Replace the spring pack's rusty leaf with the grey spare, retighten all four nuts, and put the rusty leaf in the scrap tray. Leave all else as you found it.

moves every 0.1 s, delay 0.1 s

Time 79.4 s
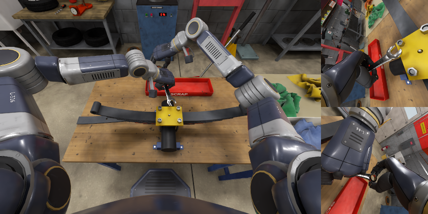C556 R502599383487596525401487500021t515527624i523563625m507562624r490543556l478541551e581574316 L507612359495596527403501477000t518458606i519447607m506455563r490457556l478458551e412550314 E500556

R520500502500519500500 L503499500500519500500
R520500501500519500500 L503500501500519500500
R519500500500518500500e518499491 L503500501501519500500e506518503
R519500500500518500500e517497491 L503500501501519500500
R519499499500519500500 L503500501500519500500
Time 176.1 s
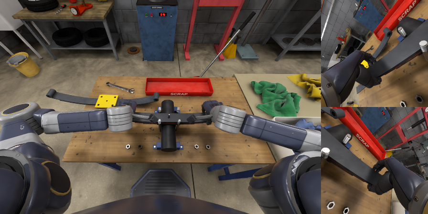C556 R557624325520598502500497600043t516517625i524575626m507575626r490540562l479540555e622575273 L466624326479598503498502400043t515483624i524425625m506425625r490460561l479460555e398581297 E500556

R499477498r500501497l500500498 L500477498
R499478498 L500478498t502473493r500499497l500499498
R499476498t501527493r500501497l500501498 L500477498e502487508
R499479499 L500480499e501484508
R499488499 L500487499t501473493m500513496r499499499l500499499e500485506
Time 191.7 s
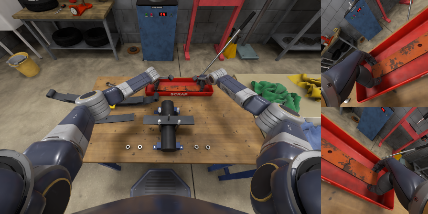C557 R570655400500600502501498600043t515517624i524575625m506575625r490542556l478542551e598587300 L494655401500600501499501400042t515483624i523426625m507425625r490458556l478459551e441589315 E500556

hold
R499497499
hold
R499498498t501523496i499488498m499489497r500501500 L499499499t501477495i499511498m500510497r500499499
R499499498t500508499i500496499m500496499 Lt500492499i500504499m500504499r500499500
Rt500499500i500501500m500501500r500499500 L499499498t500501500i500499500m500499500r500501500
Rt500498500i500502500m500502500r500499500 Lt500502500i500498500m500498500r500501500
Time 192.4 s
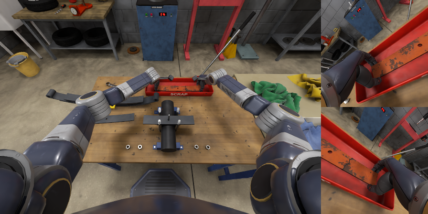C556 R570655400500600502501498600044t515516625i524575625m506575626r490543556l478542551e598587300 L494655401500600501500501400044t515484624i524425625m507425625r490457556l478459551e441589316 E500556

Rt500497500i500503500m500503500 Lt500503500i500497500m500497500
Rt500496500i500504500m500504500 Lt500504500i500496500m500496500
Rt500495500i500506500m500506500r500500503l500499503 Lt500505500i500494500m500494500r500501502l500500503
Rt500497500i500504500m500504500r500499504 L499499499t500503500i500496500m500496500r500501506l500501503
R499497499r500499508l501498506e499496503 L499497498r500501505l501502506e499496502
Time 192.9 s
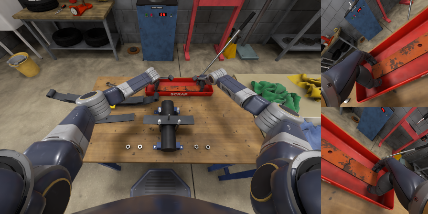C556 R570655400500600502501498600056t515511625i524581626m506581626r490541558l478541552e598587301 L494655401500600502500502400055t515489624i524419625m507419625r490459557l478459552e441589316 E500556

R498489498l500499503e502492503 L498489498l500501503
R496478497t500501500 L496480497t500499500r500500502
R488469494r500500502l500500502 L488472493r500500502l500500502
R478463490 L479469489r500500502
R466467485500499500500r500500501e502487505 L468476484r500500502
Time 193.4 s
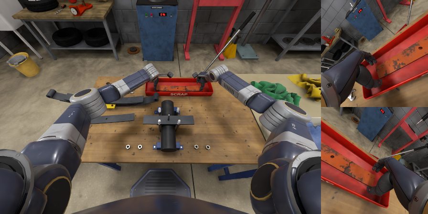C556 R566645399500600502501498600057t515511625i524582625m506582626r490540565l478539557e601582301 L490645399500600502500502400056t515489624i524418625m507418625r490460563l478460557e432586316 E500556

R457475482l500500502e498490507 L459486480500499499500r500500502l501500502
R453482480499499500500e493495509 L455493477r500500502e458505480
R453485479499498500500e490496510 L456496476499499500500e460504477
R454486478l501500501e488497511 L456498475r500500501e463505474
R454488476500499500500e486498512 L456499474500499500500e465506471
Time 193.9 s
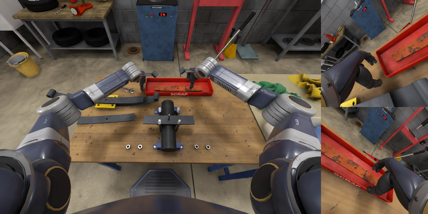C556 R545633390500600502499498600057t515511625i524582625m506582626r490540566l478539559e600579304 L471639390500600502501502400056t515489624i524418625m507418625r490460566l479460559e413588307 E500556

R453489476500499500500e483498513 L456499473500498500500e467506468
R453490476500498500500e480498514 L455499472e470505466
R454491476e477498515 L455500473499499500500e472504464
R454493476500499500500e474499515 L456501473499499500500e475503462
R454495476500499500500e472500514 L456501472e478502460
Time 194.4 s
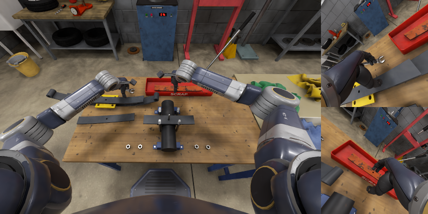C556 R517627376500600502496498600057t515511625i524582625m506582626r490540566l479539560e587577313 L444639374500600502504502400056t515489624i524418625m507418625r490460566l479460559e392591283 E500556

R455497475499498500500e470500513 L455501472500499501500e480500459
R456500475e468501512 L455501472500498500500e483498459
R457503475500499500500e466503510 L456500472e486497459
R457508475500499500500e464504508 L456501472499499500500e488495459
R458511476500499500500e463505506 L456501472e491493461
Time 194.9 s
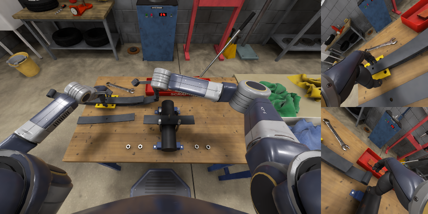C556 R492628363500600502494498600057t515511625i524582625m506582626r490540566l479539560e569579319 L419640359501600502506502400056t515489624i524418625m507418625r490460566l479460559e383590259 E500556

R458513476e462507503 L456501472500499501500e494492461
R459515475500499500500e462508501 L457501472500498500500e496492463
R459518475500498501500e462508498 L457502472e498491466
R461520476e462509495 L457503473500499500500e500491469
R467523479500499500500e466509493 L463506476
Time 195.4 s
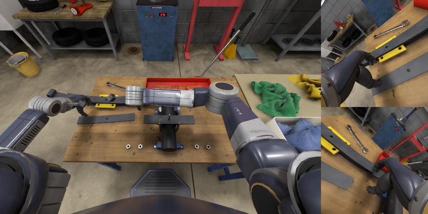C556 R468637350500600501492499600057t515511625i524582625m506582626r490540566l479539560e548583319 L394642344500600502508502400056t515489624i524418625m507418625r490460566l479460559e382586238 E500556

R475522484 L472509481500499501500
R486514490 L484506489
R496505496 L496502496
hold
R501499499
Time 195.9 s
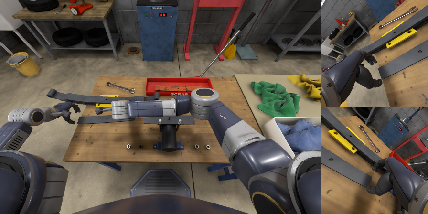C556 R459645344500600501491499600057t515511625i524582625m506582626r490540566l479539560e540586317 L384645337500600502509502400056t515489624i524418625m507418625r490460566l479460559e383586232 E500556

hold
L500499499
hold
hold
R502499500 L502499500
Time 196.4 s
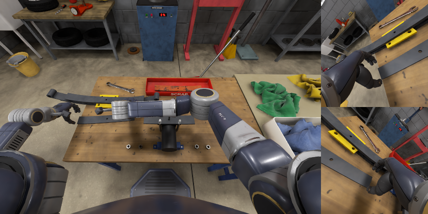C556 R459645344500600501491499600057t515511625i524582625m506582626r490540566l479539560e540586317 L383645337500600502509502400056t515489624i524418625m507418625r490460566l479460559e383586232 E500556

R503500500 L503499500
hold
hold
R501499499
hold
R501504499t500496500i500504500m500504500 L501504499t500503500i500496500m499496500
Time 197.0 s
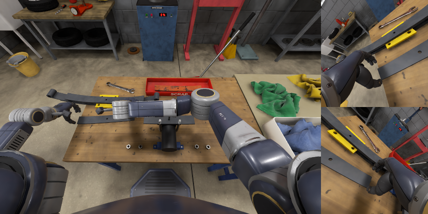C556 R459645344500600501491499600057t515511625i524582625m506582626r490540566l479539560e541586317 L384645338500600502509502400056t515489624i524418625m507418625r490460566l479460559e383586233 E500556

R502515497500501500500 L502515500500501500500
R503521496t500497500i500503500 L502521501
R502518498501501500500 L502518500500501500500m500499500
R501514499 L502513499
R501511499e498502499 L501510499
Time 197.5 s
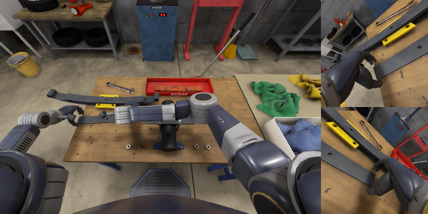C556 R459654344500600502492498600064t515508625i524586625m506586626r490540566l479539560e540590314 L384654338500600502508502400063t515492624i524414625m506414625r490460566l479460559e385590234 E500556

R502507499 L501506499
R501502499 L501502499
L501500499
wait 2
Rt500505500i500495500m500495500 Lt500495500i500505500m500505500
hold
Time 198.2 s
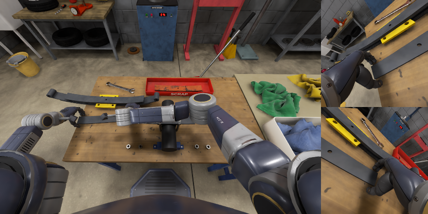C556 R460656344500600502492498600063t515508625i524586625m506586626r490540566l479539560e540590314 L384656338500600502508502400063t515492624i524414625m506414625r490460566l479460559e385591234 E500556

Rm500495500 Li500505500m500505500
Rt500504500i500495500m500495500 Lt500496500i500505500m500505500
Rt500504500i500495500m500495500 Lt500496500i500505500m500505500
Rt500504500i500495500m500494500 Lt500496500i500505500m500505500
Rt500504500i500495500m500494500 Lt500496500i500505500m500505500
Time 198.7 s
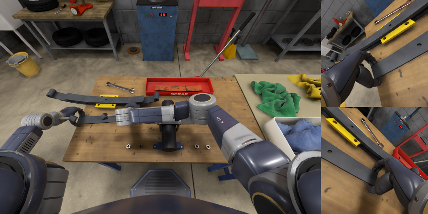C556 R460655344500600502492498600049t515515625i524578626m506578626r490540566l479539560e540590314 L384656338500600502508502400048t515485625i524422625m506422625r490460566l479460559e385591234 E500556

Rt500504500i500500499m500500499 Lt500501500i500501500m500501500
Rt500509499i499496500m500496499l500500499 Lt501490499i499504500m500504499r500500499l500500499
Rt501520496i499491498m500491497r500500497l500500497 Lt502479496i499509498m500509497r500500497l500500497
Rt502529493i499485498m499485496 Lt503470493i499514497m500513496
Ri499485497 Lt502472493r500500497
R501497500t503529492i499484497m499484495r500500497l501500498 L501496500t502471492i499515497m500515496r500500497l501499498
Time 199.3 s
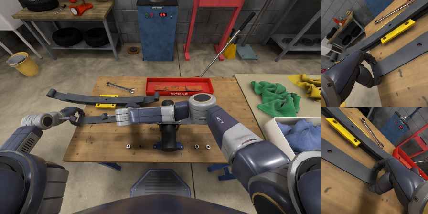C556 R460656344500600502492498600043t515518624i524576625m506576625r490540563l479539557e540590314 L384656338500600502508502400043t515482624i524425625m506424625r490460563l479460557e385591234 E500556

R501492499l501501498 L501492500l501499498e497494502
R502485499r500500497l501501498 L503485499r500500497l501499498e495490501
R505477498t502529492r500500497l500500498 L505477498r500500497l500500498e495489499
R509470497 L509470497
R514464496500501501500r499501497l500500498 L514464497500501500500r500499497l500500498
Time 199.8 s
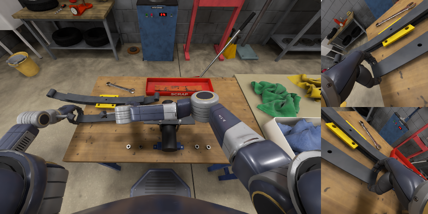C556 R462647343500600502492498600043t515518624i524575625m506575625r491540559l479540554e543587316 L386647337500600502508502400042t515482624i524425625m507424625r490460559l479460554e384587232 E500556

R520460495e518488508 L521459497
R527459494500501500500e523485509 L528457496500501500500
R533460492r500501499l500501499e527485507 L533459495r500499499l500499499
R536461491500501500500e529486505 L536461494500502500500
R538462491e530487503 L538463494
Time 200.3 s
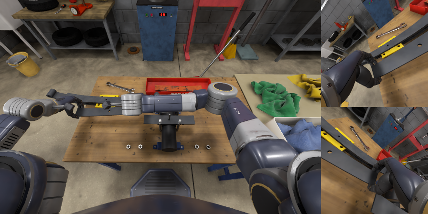C556 R477626340499600502494498600043t515518624i524575625m506576625r490542557l478541552e557580320 L401626335500600502506502400042t515482624i524425625m507425625r490459557l478459552e380579233 E500556

R539465490500501500500r500501499l500501499e531489501 L539465494r499499499
R541468490e533490498 L541468494500501499500
R544473490499501499500e536492495 L545473494500502499500
R547478490499502499500e539495491 L547478493500502500500
R549482489e543497486 L549483493
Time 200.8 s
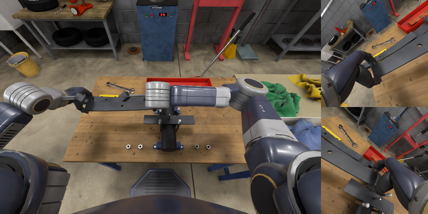C556 R497612336500600502496498600043t515518624i524575625m506575625r490542556l478542551e573576319 L421612333500600502504502400042t515482624i524425625m507425625r490458556l478458551e377574240 E500556

R550487489500501500500e547498481 L550487493500502500500
R551492490500501500500e549501474 L551491493
R551496490500501500500e550503467 L552495493500501500500
R551499490500501500500e550504459 L552499493500501500500
R550501490e547505452 L550501493
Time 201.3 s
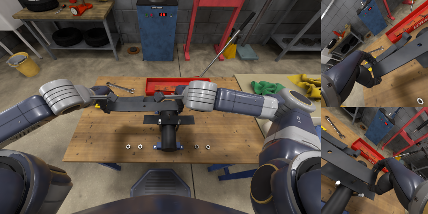C556 R527607330500600502499498600043t515518624i524575625m506575625r490542556l478542551e604577301 L452607329500600502501502400042t515482624i524425625m507425625r490458556l478458551e379570273 E500556

R546502490499501500500e541505449 L547502494500501500500
R540504491e533505449 L541503494500502500500
R533505493500501500500e525504453 L534504495
R524505494e516504463 L525506496
R514506496e509504475 L515507497
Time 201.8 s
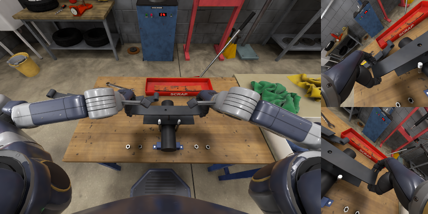C556 R548610326500600502501498600043t515518624i524575625m506575625r490542556l478542551e620580275 L472610327500600502500502400042t515482624i524425625m507425625r490458556l478458551e394571298 E500556

R506505498e504503487 L507505498
R502502499e501501495 L503502498
hold
hold
hold
R499500498 L500500498
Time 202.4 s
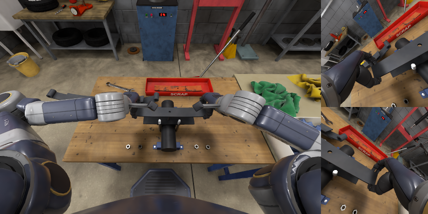C556 R550613326500600502501498600043t515518624i524575625m506575625r490542556l478542551e621581271 L474612326500600502500502400042t515482624i524425625m507425625r490458556l478458551e396572300 E500556

R499502497 L500502498t503471492m499515495r500499500l500500499
R499503497 L500503498
R499503498 L500503498
R499503498 L499503498
R499503499 L499503498
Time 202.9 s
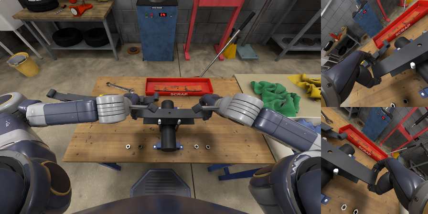C556 R550615325500600502501498600043t515518624i524575625m506575625r490542556l478542551e621582269 L474615326500600502500502400042t515482624i524425625m506425625r490457556l478458551e396573299 E500556

R499503499 L500503499
R500503499 L500503499
R500502499 L500503499
R499502498 L500502498
R499501498
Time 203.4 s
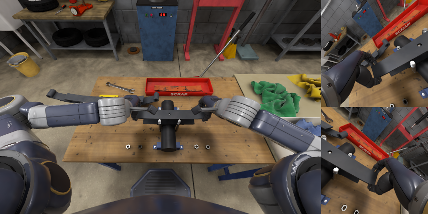C556 R550617326500600501501499600043t515518624i524575625m506575625r490542556l478542551e621583268 L474617326500600502500502400042t515482624i524425625m506425625r490457556l478458551e395575298 E500556

L500499499
hold
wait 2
R499501499 L500501499
R499504499 L500504498
R499507498 L500507498
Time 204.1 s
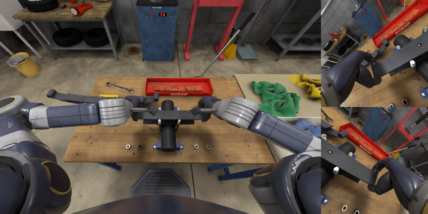C556 R550618326500600502501498600043t515518624i524575625m506575625r490542556l478542551e621584268 L474619326500600502500502400042t515482624i524425625m506425625r490457556l478458551e395575298 E500556

R499509498 L500508499
R499510498e500502497 L500509499
R500510499e500502497 L500510498
R500510499e500504496 L500511498
R499510498e499504496 L500510499
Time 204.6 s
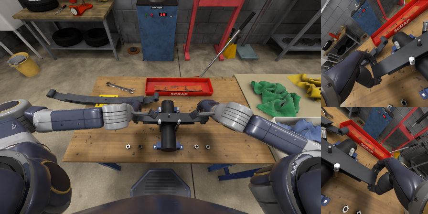C556 R550625326500600502501498600043t515518624i524575625m506575625r490542556l478542551e621586265 L474625326500600502500502400042t515482624i524425625m506425625r490457556l478458551e395578297 E500556

R499509498e499503497 L500509499
R499507499e499503498 L500507499
R500504499t503529492i498484497m500485496r500501500e500502499 L500504499
Re500500501
hold
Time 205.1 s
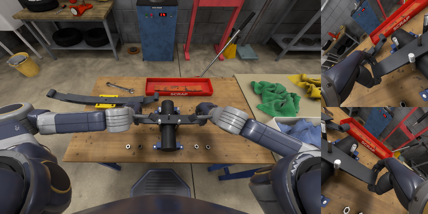C556 R550628326500600502501498600043t515518624i523575625m506575625r490543556l478542551e621587264 L474628326500600502500502400042t515482624i524425625m506425625r490457556l478458551e395579296 E500556

hold
R500501499t502522495i499488498m500489497 L500501499t503478495i499512498m499511497
Rt501508499i500496499m500496499 Lt501492499i500504499m500504499
Rt500499500i500501500m500501500 Lt500501500i500499500m500499500
Rt500498500i500502500m500502500 Lt500502500i500498500m500498500
Rt500497500i500503500m500503500 Lt500503500i500497500m500497500
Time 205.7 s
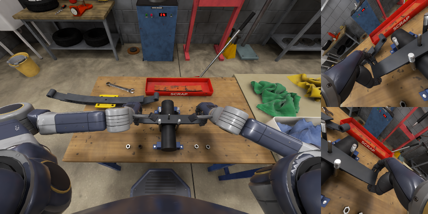C556 R550629326500600502500498600047t515515624i524577625m506577626r490543556l478542551e621587264 L474629326500600502499502400046t515485624i524423625m506423625r490457556l478458551e395580296 E500556

Rt500497500i500504500m500504500 Lt500504500i500496500m500496500
Rt500490500i500510500m500510500r500498503l501498502 Lt500510500i500490500m500490500r500502503l501501504
Rt500492500i500508500m500508500r500499503l500499503 Lt500508500i500492500m500492500r500502506l500501503
Rt500495500i500505500r500498507l501498506 Lt500505500m500495500r500501504l501502506
Rr500500504l500499503 L500499499t500501500i499499500r500500502l500501503
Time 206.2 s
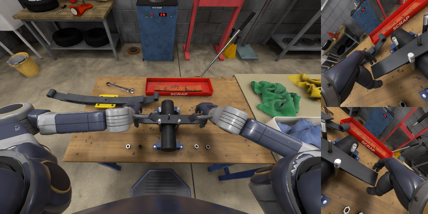C556 R550629326500600502500498600065t515507625i524587625m506587626r490541560l478540554e621587264 L474629326500600502500502400065t515494624i524414625m506413625r490459561l478460554e395580296 E500556

R499497500r500499503l501498503 L499498499r500500502
R497489502r500500502l500499503 L494491502l500500502
R493480506500500499500 L487484506t500499500r500500502
R486476513500500498500r500500502 L474486513500500501500r500500502e479481481
R479476519500501498500r500500502 L463491519500501502500r500500502l501500502e473479470
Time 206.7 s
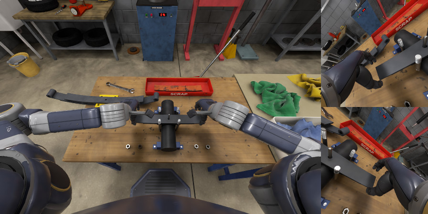C556 R546622329501600502500498600065t515507625i524587625m506587626r490541564l478539559e618586274 L468624330499600502499502400065t515493624i523413625m506413625r490459563l478460558e389575292 E500556

R474479521501501498500 L457496522500501502500r500500502e473481464
R472482520501500497500r500499501 L455500522501500502500e478485464
R471484519500500497500 L455502520501500502500r500501501e482488465
R470486517500500498500 L455503519501500503500r500501501e486487470
R468489516501500498500 L455504519501500503500
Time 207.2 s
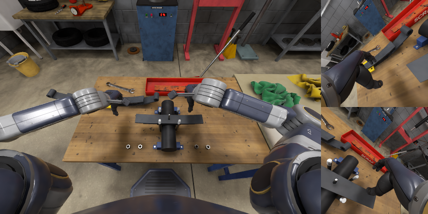C556 R531612340506600502501498600065t515507625i524587625m506587626r491540566l478539559e604581300 L443624342494600502498502400064t515493624i523413625m506413625r490460566l479461559e378566272 E500556

R465493516501501498500e463488535 L456506519500501503500
R463498517501501497500 L456507519
R461502517501500497500 L455506518501500502500
R459507516500500498500 L455506518501500503500e497493490
R458510515500500498500 L456507518501500503500e498491495
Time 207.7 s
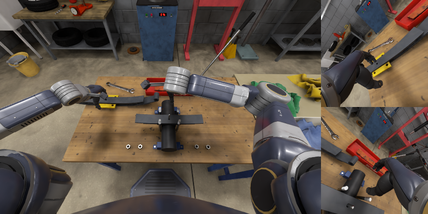C556 R510612350511599502502498600065t515507625i524587625m506587626r491540566l478539559e582577316 L418628353490599502497502400064t515493624i523413625m506413625r490460566l479461559e376562263 E500556

R458513516501500498500 L457507517501500503500
R458517516501501498500e455499511 L458506517501501503500
R458520515501501498500e455501507 L460506517501501503500
R459521515501500498500e455501504 L461506516500500503500
R460523515501500498500e455502500 L462507515500500503500
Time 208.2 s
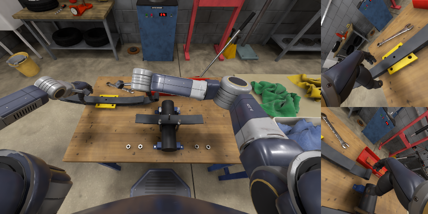C556 R487622359516599502503497600065t515507625i524587625m506587626r491540566l478539559e556576321 L394633363485599503496503400064t515493624i523413625m506413625r490460566l479461559e376559264 E500556

R461523515501500498500e454502497 L463506515
R461524514501500498500e453502493 L464507515501500502500
R462525514 L465508514501501503500
R468526512501500499500 L470510512501501503500
R476524509 L477512509
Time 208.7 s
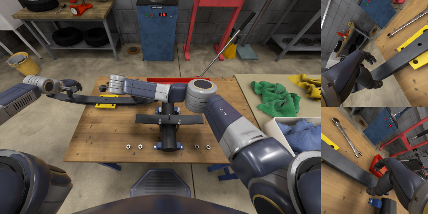C556 R465636367520598502504497600065t515507625i524587625m506587626r491540566l479539559e530578317 L375638371481598504495503400064t515493624i523413625m506413625r490460566l479461559e378564268 E500556

R488515505 L487507504
R497506501500500500500 L497501501
hold
hold
hold
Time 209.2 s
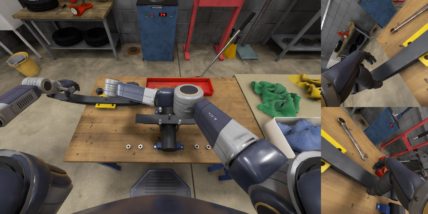C556 R462640369521598502504497600065t515507625i524587625m506587626r491540566l479539559e524579314 L371640373480598504495503400064t515493624i523413625m506413625r490460566l479461559e378566270 E500556

hold
R501508499 L500508499
R501516499 L500516498e503509505
R501516499 L500516498
R501511499 L501511499
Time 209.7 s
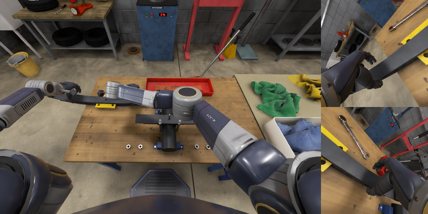C556 R462646369521598502504497600065t515507625i524587625m506587626r491540566l479539559e523581312 L370646372480598504495503400064t515493624i523413625m506413625r490460566l479461559e379569271 E500556

R501508499 L501508499500500501500
R501507499 L502506499
L502503499
L501500499
R501499499
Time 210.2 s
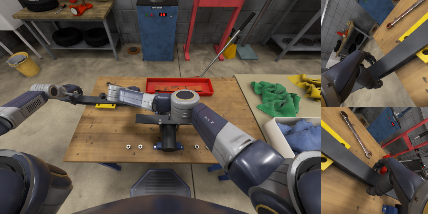C556 R462649369521598502504497600065t515507625i524587625m506587626r491540566l479539559e522582311 L370649373480598504495503400064t515493624i523413625m506413625r490460566l479461559e380571271 E500556

hold
Rt500504500i500496500m500496500 Lt500496500i500504500m500504500
Rm500495500 Lt500495500i500505500m500505500
Rt500504500i500496500m500495500 Lt500495500i500505500m500505500
Rt500504500i500495500m500495500 Lt500496500i500505500m500505500
Rt500504500i500495500m500495500 Lt500496500i500505500m500505500
Rt500504500i500495500m500495500 Lt500496500i500505500m500505500
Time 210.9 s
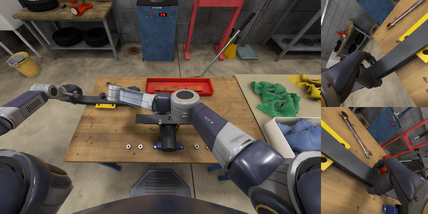C556 R462649369521598502504497600054t515512625i524581626m506580626r491540566l479539559e522582311 L370649373480598504495503400052t515487624i523420625m506420625r490460566l479461559e380571271 E500556

Rt500504500i500495500m500495500 Lt500496500i500505500m500505500
Rt500504500i500495500m500494500 Lt500496500i501500500m500501500
Rt500504500i500499500m500500499 Lt500496500i500499500
Ri500498500m500497499 Lt501492499i500504500m500505499r500500499
Rt501514498i499493499m500493498r500501498l500501498 Lt501483497i499511498m500510497r500500497l500500497
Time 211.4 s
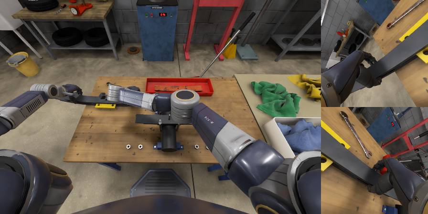C556 R462649369521598502504497600046t515515625i524576626m506576626r491540566l479539559e522582311 L370649372480598504495503400046t515484625i524422626m506422626r490460566l479461559e380571271 E500556

Rt502523495i499487498m500487497r500500497l501500497 Lt502476494i499515497m500515495
Rt502525494i499486497m500486496l501501497 Lm499514496r500500497l501500497
R501496498t502526494i499485497m499485496r500500497l501501498 L502496498t502475494i499515497m499515496r500500497l501499498
R501493498r500500497l501501498 L502493498l501499498
R501489498l500500498 L501488499r500500497l500500498
